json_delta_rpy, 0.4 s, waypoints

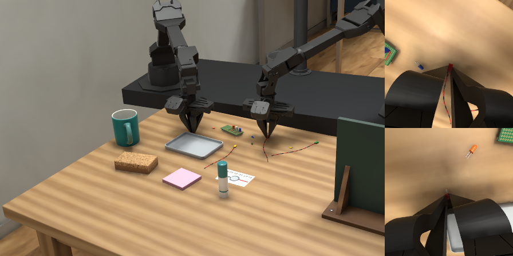R 462 -130 12, 1 -1 -100, 4 100 -1, 5. L 413 104 14, 0 -5 -100, -9 99 -5, 6. Camera 1861 679 791, -78 -45 -43, -47 88 -7

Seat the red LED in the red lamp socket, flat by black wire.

{"right": {"position": {"x": -6.8, "y": 2.1, "z": 30.0}, "rotation": {"roll": 2.5, "pitch": 2.0, "yaw": -5.9}, "grip": 0.00}, "left": {"position": {"x": 4.7, "y": -8.8, "z": 30.0}, "rotation": {"roll": -0.5, "pitch": 0.2, "yaw": 0.0}, "grip": 0.00}}
